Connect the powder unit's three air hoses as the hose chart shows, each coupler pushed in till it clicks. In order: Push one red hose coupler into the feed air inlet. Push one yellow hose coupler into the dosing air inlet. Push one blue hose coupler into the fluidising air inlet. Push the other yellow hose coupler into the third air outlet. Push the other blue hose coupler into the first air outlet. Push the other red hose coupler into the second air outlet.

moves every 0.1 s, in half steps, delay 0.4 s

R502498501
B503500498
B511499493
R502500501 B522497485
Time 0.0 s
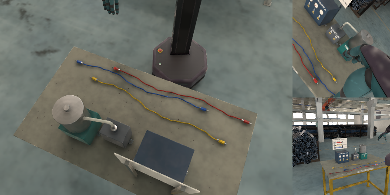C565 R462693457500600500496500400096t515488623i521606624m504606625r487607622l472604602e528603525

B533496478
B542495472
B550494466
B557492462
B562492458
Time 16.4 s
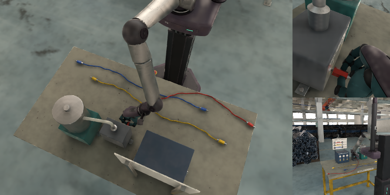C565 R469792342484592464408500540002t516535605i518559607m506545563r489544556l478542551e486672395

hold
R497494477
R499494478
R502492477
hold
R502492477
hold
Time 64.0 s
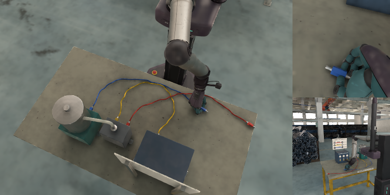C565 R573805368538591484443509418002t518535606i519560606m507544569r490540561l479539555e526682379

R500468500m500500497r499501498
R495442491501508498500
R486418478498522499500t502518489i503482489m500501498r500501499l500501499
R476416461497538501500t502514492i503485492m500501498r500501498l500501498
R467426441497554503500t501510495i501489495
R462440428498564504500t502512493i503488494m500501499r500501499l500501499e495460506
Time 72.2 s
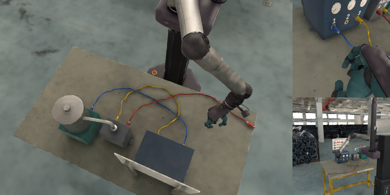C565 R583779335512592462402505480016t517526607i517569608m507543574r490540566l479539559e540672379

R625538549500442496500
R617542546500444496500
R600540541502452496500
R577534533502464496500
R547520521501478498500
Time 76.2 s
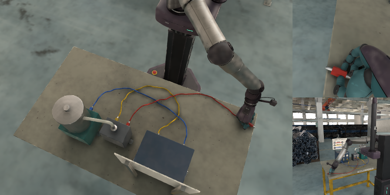C565 R634805345537591481437510423002t518535606i519559606m507544566r491540559l479540553e570693386

R461416489498514499500t503518489i504481489m500501499e459438479
R429416477497526501500t502514492i503485492m500501498r500501498l500501499
R404430466499536502500t501510495i502489495m500501498r500501498l500501499
R385444457499544502500t502513493i503487493
R376454453498548504500t502516491i503485491r500502500
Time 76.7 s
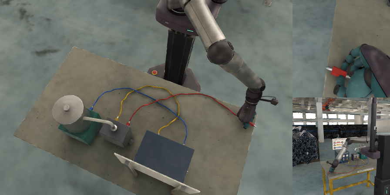C565 R633799344537591481435510424002t518535606i519559607m507544563r490541557l478541551e568689385

R370462457498548504500m500500501
R367466464498550504500
R362476475498550504500
R359486487498550505500t503511494i501489494m500500499r499500499
R358496500498550505500t502510495i501491495
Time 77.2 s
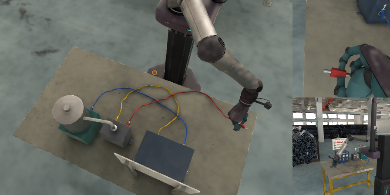C565 R612787336530591470418509444003t516534606i522559606m507546561r490543555l478542550e556679380

R357500506498550504500m499500500
R357502510500550504500m500500501
R356504512500548504500r500500501e426504500
R356506512500548504500l500500501
R356506512500548504500
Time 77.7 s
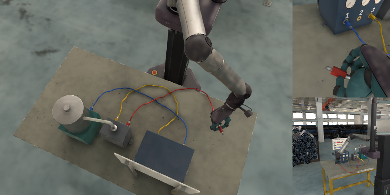C565 R584783332515591461403506475004t518534606i519559606m507545561r490543555l478542550e543674379

R361508508500548504500
R366512501500548504500
R378520489500546504500
R393530474501542503500
R415534464501536503500
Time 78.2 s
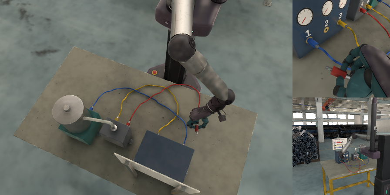C565 R554784334500591459400503509004t518533606i519559606m507545562r490543556l478542551e528674379

R434530457501528503500
R452520456501518503500
R466510458
R479504469
hold
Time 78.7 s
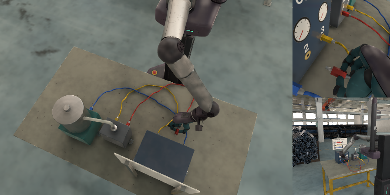C565 R532790330485591462407501537004t518533606i519559606m507545562r490543556l478542551e519679380

R496498494
R498498499
hold
hold
R498500495
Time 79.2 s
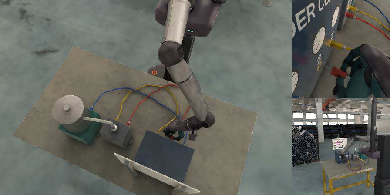C565 R526792324482591463410500543004t518533606i519559606m507545562r490543556l478542551e520685380

R494500489
R494500484
R492498483
R493498486501498498500
R492496490501496498500
hold
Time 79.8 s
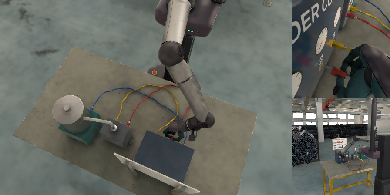C565 R526792323482591463410500543004t518533606i519559606m507545562r490543556l478542551e520685380

hold
Rt502513493i502488494
Rt503516491i503486492
Rt503518490i503484491
Rt503520488i504482489
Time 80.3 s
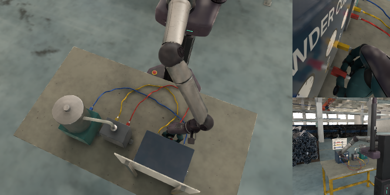C565 R524792320484592463409500541004t517534606i519559606m507545562r490543556l478542551e520686380

R497496497500498500500t504523485i505479486
R494496493503496499500
R494494489503494499500t504524485i505478486
R491494485
R490494483
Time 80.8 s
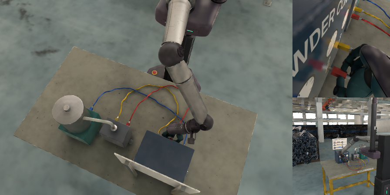C565 R524792319484592463409500541003t517534606i518559606m507545562r490543556l478542551e520686380

R492496483
R491496481
R492496479
R491496476
R491496472
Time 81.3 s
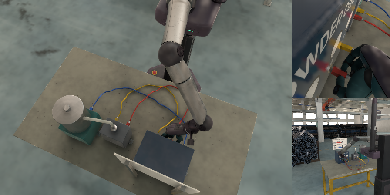C565 R524792318485592465408500539003t517535606i518559607m507545562r490543556l478542551e520686380

R490496474
hold
R493496481
hold
hold
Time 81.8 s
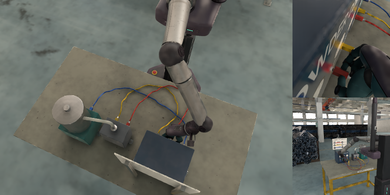C565 R523792317485592464408500539002t516535605i518560607m507545562r490543556l478542551e521687380

R495496491
R496496500
R497496507
R498498510t504517491i504482489
R498496510t500506497i501493497
Rt499499499i500501500
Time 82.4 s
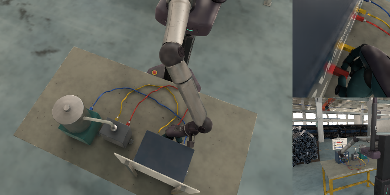C565 R523792316485592464408500539002t516536604i518560607m507545562r490543556l478542551e521687380

Rt499497500i500503500
R499498506t499496500i499504500
Rt500491502i499508500m500499505r500498503l501498503
Rt500491502m500499506r500499503l501497504
Rt501495501i500504500m500500506r500498506l500499503
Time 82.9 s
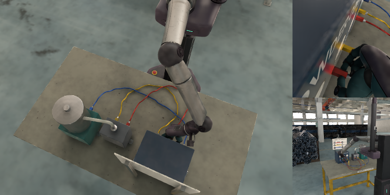C565 R523792317485592464408500539005t516534605i518561608m507545562r490543556l478542551e520686380

Rt501500500m500500506r500500504l500500502
Rm500499505r500500504l501500502
R500494504m499499504r500500502l501500502
R503476512r500500502
R507452523497502501500m500500501r500500502l500500502
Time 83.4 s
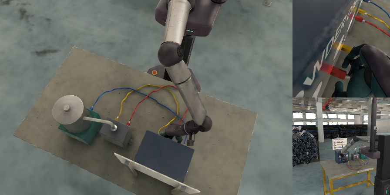C565 R523792317485592464408500539018t516524607i517569608m507545569r490541561l478540555e519686380

R515426540
R520408557496504500500r500499501
R526402573l500500501
R530402584r500499501
R533406587
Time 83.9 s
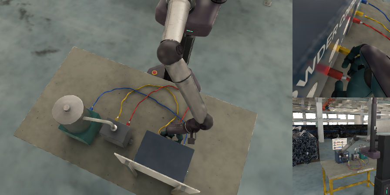C565 R524787319485592464408500539016t517525607i517569608m506544574r490541565l478540558e519683380

R534410585l501499501
R530424575
R523440561e491452516
R513462539502500501500e491474509
hold
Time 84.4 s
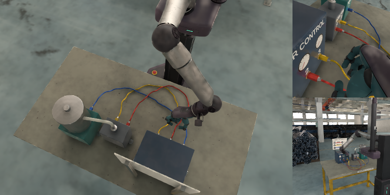C565 R530769334484591462408501540016t517525607i517569608m506544574r490540566l478540559e514665383

R500492509
hold
hold
hold
hold
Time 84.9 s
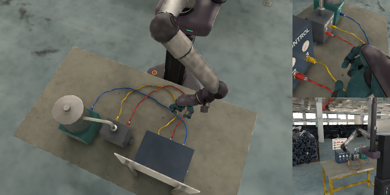C565 R534759343484591462408500540016t517525607i517569608m506544574r490540566l479539560e512655386

hold
hold
hold
hold
hold
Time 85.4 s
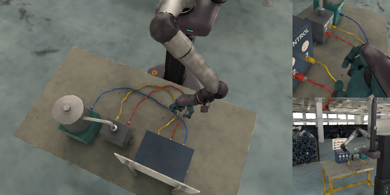C565 R534759343484591463408500540016t517525607i517569608m506544574r490540566l479539560e512655386

hold
hold
